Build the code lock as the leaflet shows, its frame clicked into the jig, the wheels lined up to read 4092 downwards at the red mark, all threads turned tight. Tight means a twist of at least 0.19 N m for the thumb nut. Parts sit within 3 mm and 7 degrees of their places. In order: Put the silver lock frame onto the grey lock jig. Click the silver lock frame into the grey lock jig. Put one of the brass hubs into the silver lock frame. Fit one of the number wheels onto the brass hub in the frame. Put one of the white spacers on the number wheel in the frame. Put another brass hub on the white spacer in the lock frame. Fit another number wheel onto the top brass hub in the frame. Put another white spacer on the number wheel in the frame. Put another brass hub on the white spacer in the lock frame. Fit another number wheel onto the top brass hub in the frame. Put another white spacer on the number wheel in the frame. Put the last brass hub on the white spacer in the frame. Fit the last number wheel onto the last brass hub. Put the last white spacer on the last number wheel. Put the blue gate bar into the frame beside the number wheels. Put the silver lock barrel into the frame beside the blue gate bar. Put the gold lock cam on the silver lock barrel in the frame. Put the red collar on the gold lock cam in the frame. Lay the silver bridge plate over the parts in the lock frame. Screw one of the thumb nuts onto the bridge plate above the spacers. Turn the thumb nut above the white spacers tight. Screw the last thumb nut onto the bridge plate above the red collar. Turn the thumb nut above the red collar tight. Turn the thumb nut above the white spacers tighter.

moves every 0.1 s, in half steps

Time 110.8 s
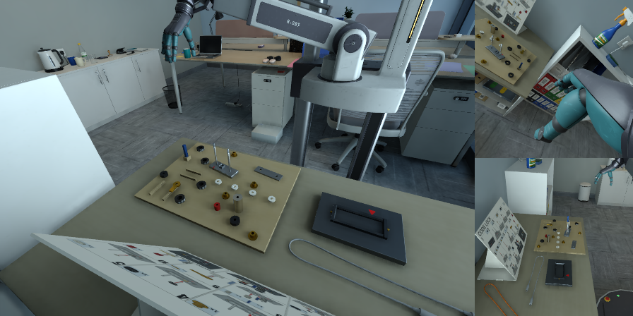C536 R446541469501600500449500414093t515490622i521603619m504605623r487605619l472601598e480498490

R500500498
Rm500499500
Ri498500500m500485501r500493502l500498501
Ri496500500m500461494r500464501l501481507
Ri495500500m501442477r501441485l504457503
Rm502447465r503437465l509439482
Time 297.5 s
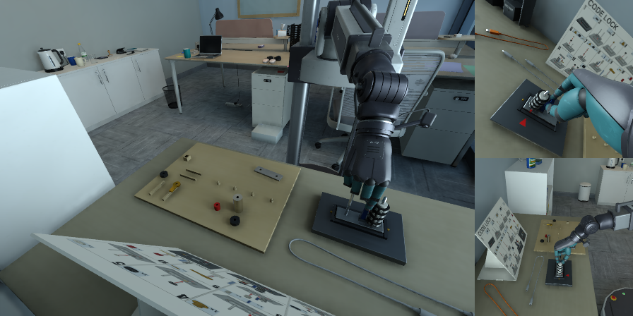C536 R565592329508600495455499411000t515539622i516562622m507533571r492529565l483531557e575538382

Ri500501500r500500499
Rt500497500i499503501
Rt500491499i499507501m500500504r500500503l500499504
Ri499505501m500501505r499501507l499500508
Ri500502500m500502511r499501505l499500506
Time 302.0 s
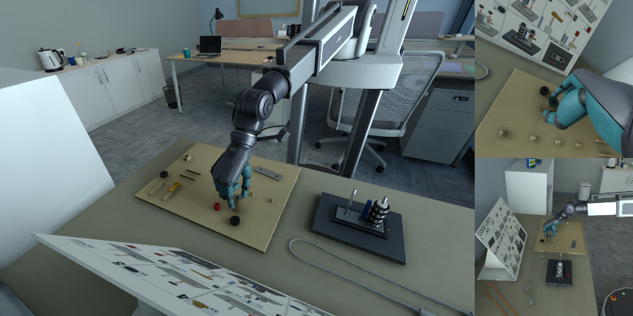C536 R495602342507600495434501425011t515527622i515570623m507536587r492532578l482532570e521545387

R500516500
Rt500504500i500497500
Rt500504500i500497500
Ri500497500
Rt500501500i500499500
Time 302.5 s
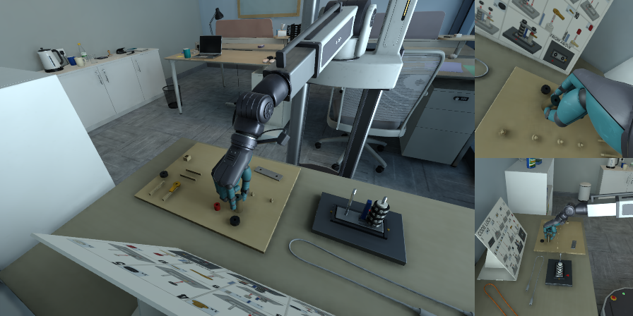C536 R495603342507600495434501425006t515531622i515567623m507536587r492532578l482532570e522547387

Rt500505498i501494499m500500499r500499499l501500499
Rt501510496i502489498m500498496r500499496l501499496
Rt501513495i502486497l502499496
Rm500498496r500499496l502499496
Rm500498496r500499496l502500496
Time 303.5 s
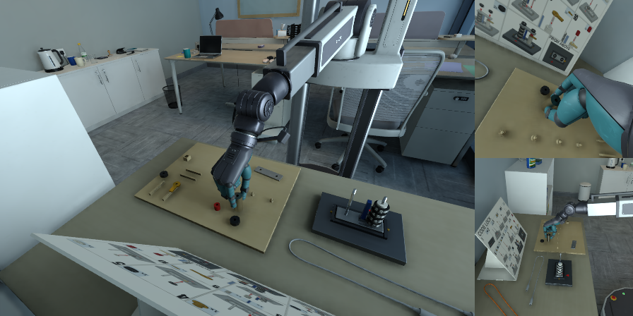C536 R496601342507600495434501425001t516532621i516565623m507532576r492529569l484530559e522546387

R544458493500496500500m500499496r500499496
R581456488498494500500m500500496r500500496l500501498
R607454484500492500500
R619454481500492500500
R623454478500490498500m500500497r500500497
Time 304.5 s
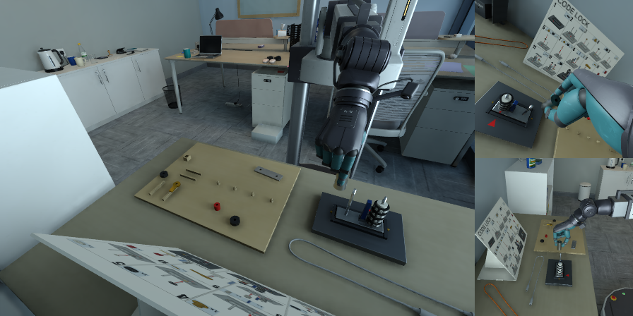C536 R553576333507600495445500416001t516532621i516565623m507532570r492529564l483531556e566526385

R555490490500496498500
R524508494500496498500
R506510498
R498504498
hold
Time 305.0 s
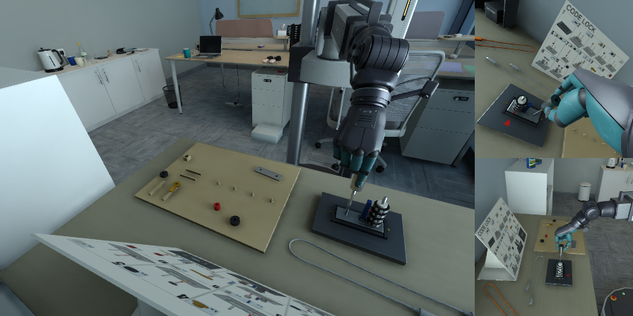C536 R558577332507600496447500415001t516532621i516565623m507532570r492529564l483531556e571525384

hold
R498500500
hold
hold
hold
R496500500
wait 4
R500502500
R500506500500500502500
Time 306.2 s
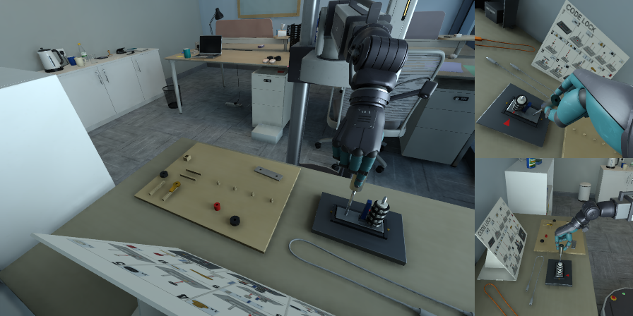C536 R558577332507600496447500415001t516532621i516565623m507532570r492529564l483531556e571526384

R498508498
R496512498
R496514500
R498512500
R498508500
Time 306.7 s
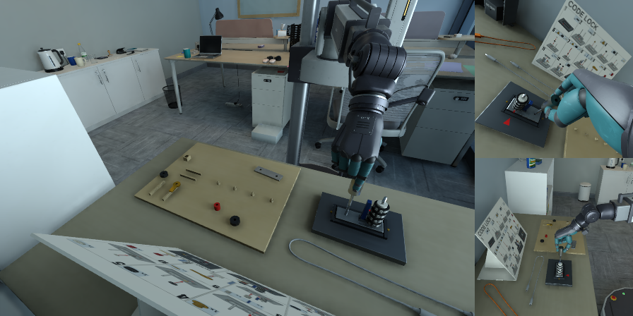C536 R558580332506600496447500415001t516532621i516565623m507532570r492529564l483531556e572528384

R498506500
R498504500
hold
R498502500
hold
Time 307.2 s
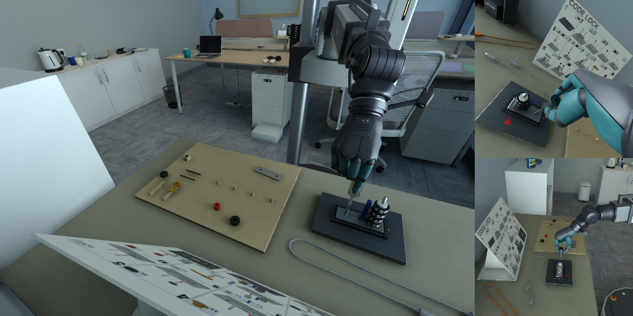C536 R558582332506600496447500415001t516532621i516565623m507532570r492529564l483531556e572529384

hold
R498518498t500511497
R498540498
R500556498
R500560500
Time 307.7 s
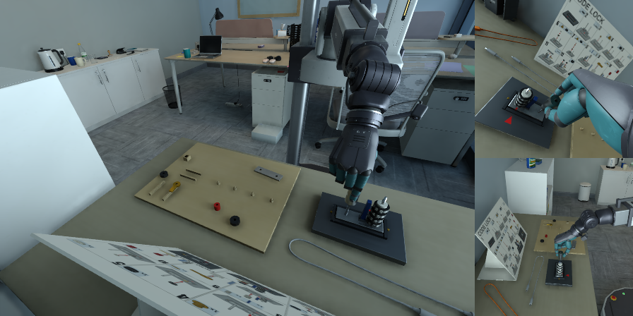C536 R558589332506600496447500415002t515532622i516565622m507532570r492529564l483531556e572535384

R498554500t501511497i501489498
R498542500t501508497i501492498
R498524500t500503499i500497499r500500499
Rt500499500i501500500r500500499
Ri500501500r499500500
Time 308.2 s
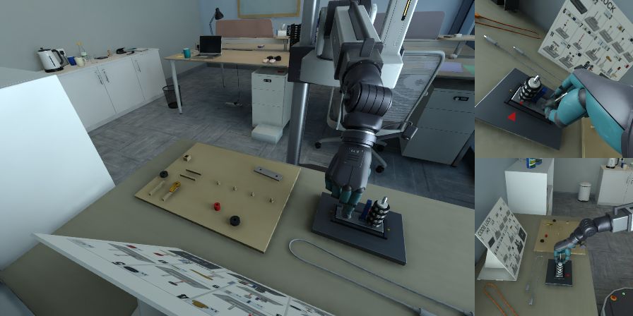C536 R558599332506600496447500415003t515531622i515566622m507532570r493529564l483531556e572543384

Rt500499500r499500500
Rt500499500i500501500r500500499
Rt500497500i500503500r501500500
Rt500497500
Rt500496500i500503500m500500503r500500502l500500502
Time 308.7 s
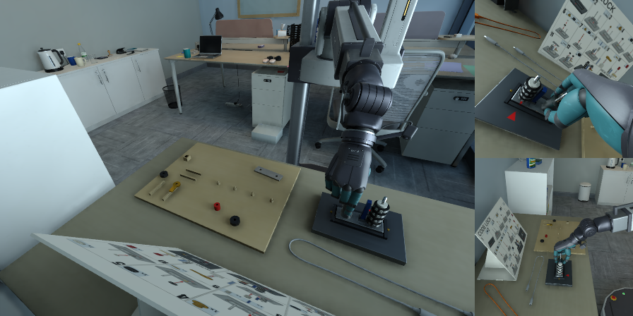C536 R558598332506600496447500415007t514528622i516569623m507532570r493529565l483531556e572543384

Rt500496500r499501505l500499505
Rm500502508r499501505l499500507
Ri499501500m500501507l499501510
Rm499503511r499502505
Rr499502505
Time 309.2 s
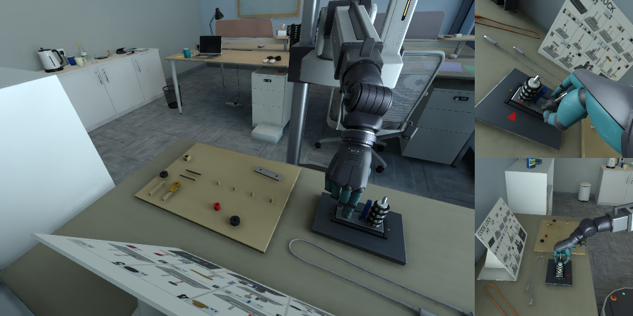C536 R558598332506600496447500415013t514524622i515571623m507533579r492530572l482531565e572543384

Rt501500500m499502507r499502504
R498498500m500501503r500501503l500501502
R498484500m500501503r500500502l500501502
R498464500m500501502
R498442500r500500501
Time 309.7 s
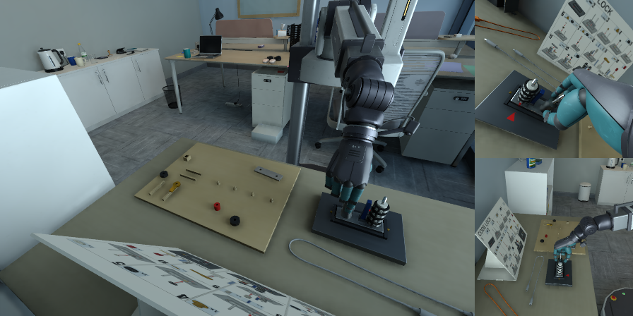C536 R558595332506600495447499415014t515524622i515571623m506536586r491532577l481533569e572540384

R498428500r500500501
R498436498l501500501
R498454498
R498476498
Rl500500501
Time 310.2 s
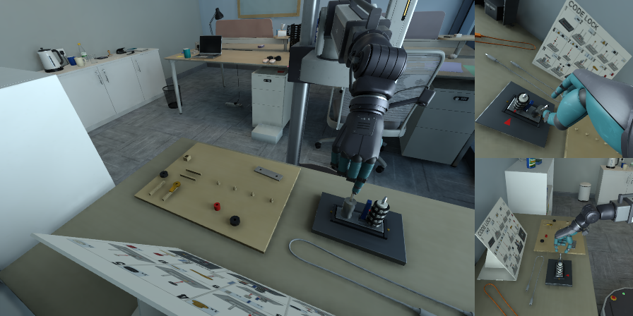C536 R558580332506600496447500415014t515524622i515571623m506536587r491532578l482533570e572528384

hold
hold
Rt500499500i500502500
Rt500492502i500510501
Rt500480502i500521499
Rt500471501i501528497
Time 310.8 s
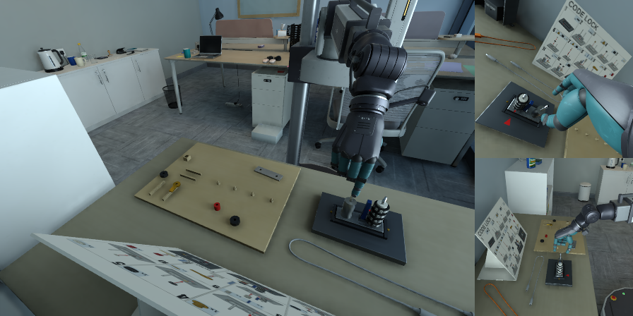C536 R558580332506600496447500415033t515513624i515585623m506536587r491532578l482532570e572528384

Rt500473498i501523495
hold
Rt500492498
hold
hold
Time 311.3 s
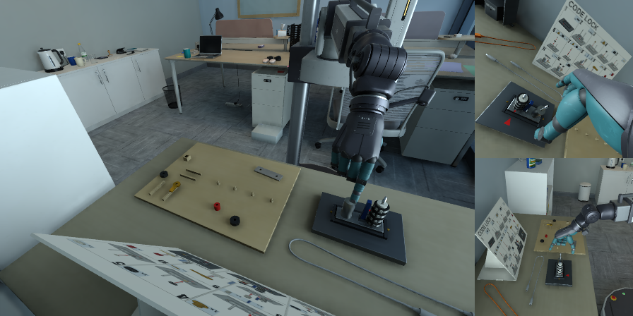C536 R558580332506600496447500415064t515490622i516603619m506536587r491532578l482532570e572528384

R490490503t500505500i500497501
R476484506t500509500i499494502
R443496514500498498500t500511500i499491502
R410514523500494498500t500510499i499490502
R386524531500494498500t500510494i500490498
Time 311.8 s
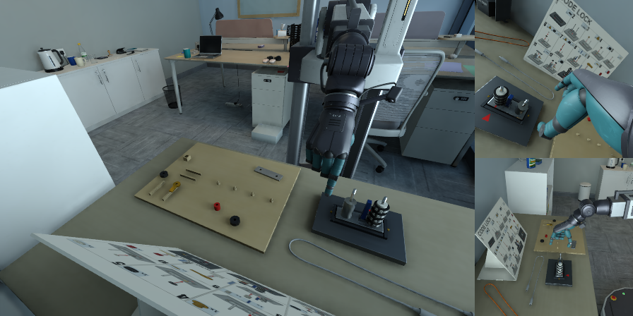C536 R544581336508600496450500414047t515503621i515593621m506536587r491532578l482532570e562528387

R376526534500494498500t500511487i500491493
R370526536500494500500t500510487i500491488
R370526534500494500500i501491486
R372526534500494500500t501506495i501496493
R372526534500494500500i501496495
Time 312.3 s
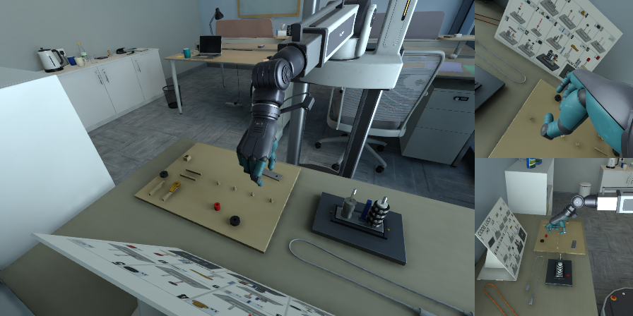C536 R509588346510599496455501411027t516516607i516580607m506536587r491532578l482532570e531534394

R372528536500494500500t500503499i500498500m500500499r500499499l501500500
R372528536500494500500t500501499i500499498m500501500
R370526534500494500500t500501500i500499500m500501500
R372526534500494500500t500504499i500497499m500499498r500500498l500500499
R374526534500494500500t501500500i500501500m500499500r500501500l500500501
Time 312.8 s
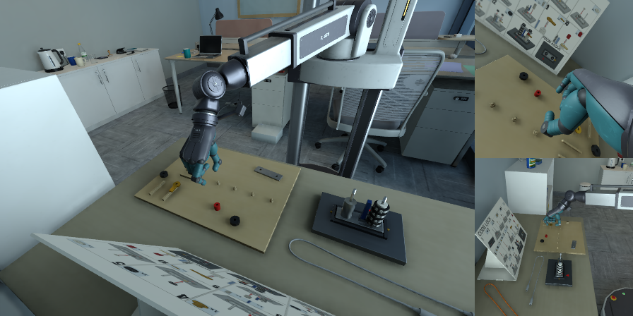C536 R474595355511599496461501408022t516520606i516577606m506536586r492531577l482532569e498540400

R374526534500492500500t500502499i500498499m500499499r500500499l501500500
R384524531500494500500t500498500i500501499m500501501r500500501l500500501
R400524528500496500500t500499500
R439526517500498500500
R472528506
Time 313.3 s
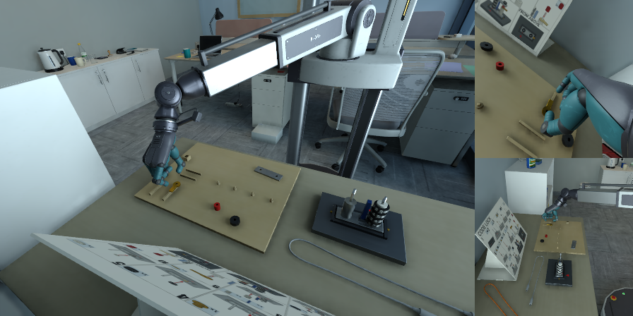C536 R450602362513599496465501406024t516519606i516578605m506536586r492531578l482532570e470547405

R492518501
hold
hold
R502500500
hold
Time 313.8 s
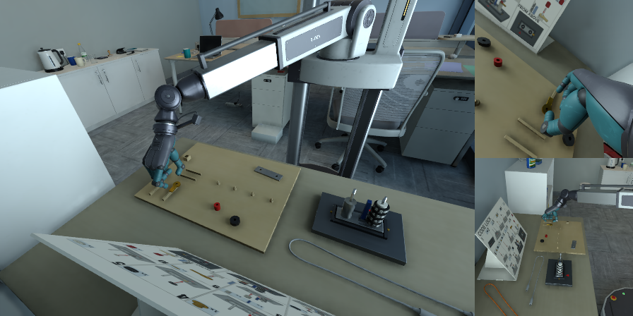C536 R449604363512599496465501406024t516519606i516578605m506537586r492531578l482532570e469549405

hold
R502500498
hold
hold
hold
R500514498
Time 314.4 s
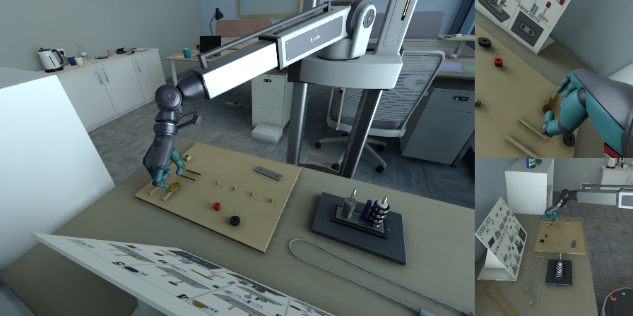C536 R449604362512599496465501406024t516519606i516578605m506537586r492531578l482532570e470549405

R500526498
R500528498
R500524500
R500516500
hold
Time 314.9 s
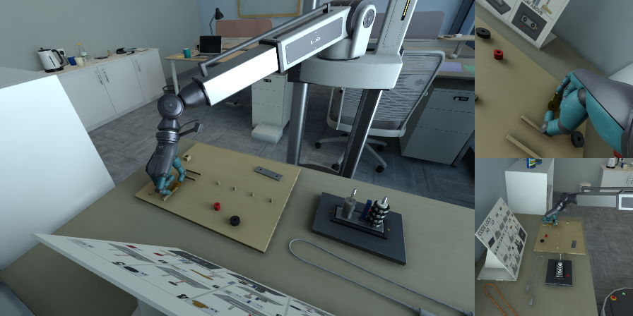C536 R449610362512599496465500406024t516519606i516578605m506537586r492531578l482532570e470554405

hold
Rt500502499i500499500
Rt500504498i500495500
Rt500504498
Rt501504499
Rt501503500i501496501
Rt500502500i500498500m500499500r500500499l501500500
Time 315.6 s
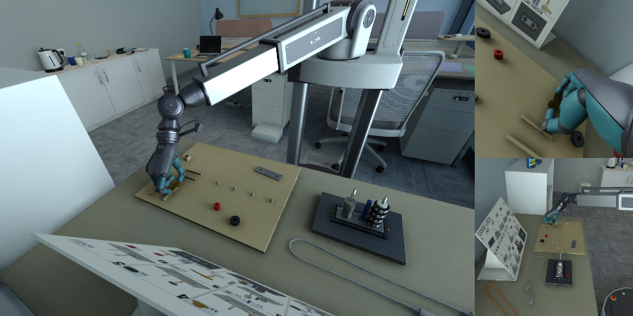C536 R449610362512599496465500406018t517522604i517575605m506537586r492531578l482532570e470554405

Rt500504499i501496499m500498496r500499496l501499497
Rl502499496
Rt500504499i500496499m500498496r500499496
Rt500504499m500498496r500499496l502500496
Ri500497500m500498496r500499496l501499496
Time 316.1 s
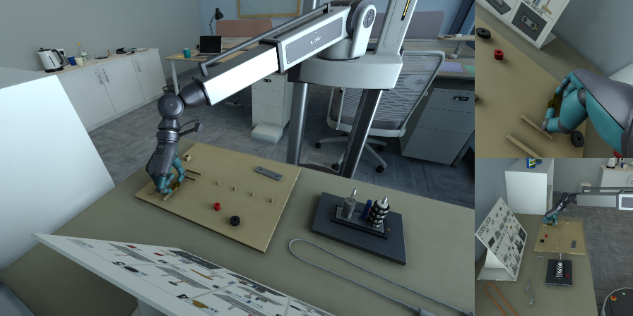C536 R449610362512599496465500406015t517523604i517573604m506534582r492530575l483531566e470554405

Rm500499496r500499496
Rm501499496r500499496l501500497
Rm501499496r500499496
R500494498
R500486498m500500497r500500496l500500498
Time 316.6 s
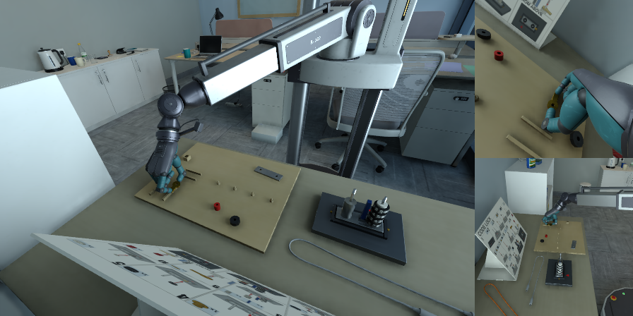C536 R449610362512599496465500406014t517524604i517573605m507532576r492529570l484531561e470554405

R502482498
R506482498500502500500t500502499i500497499m500501500l500500501
R516482495500508500500m500501502r500501500l500500503
R533482489500516500500m500501503
R563480483500528500500r499500501l500501503
